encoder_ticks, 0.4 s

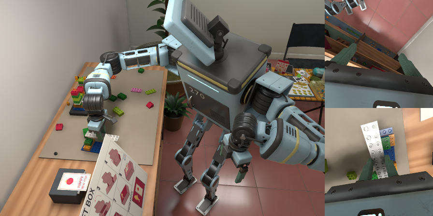R joints 104 42 -82 89 84 -93 103, 548 -251 88, -1 -1 -100, 83 56 -1, 31. L joints 120 71 -79 134 105 -101 36, 341 297 205, 0 0 -100, 49 87 0, 110. Torso joints 444. Base. Camera 883 475 963, -52 -51 -68, -71 70 1
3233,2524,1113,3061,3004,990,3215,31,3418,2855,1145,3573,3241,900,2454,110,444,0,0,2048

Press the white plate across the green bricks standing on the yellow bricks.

3241,2491,1098,2976,2999,1006,3168,20,3418,2855,1146,3573,3242,900,2454,110,444,0,0,2048
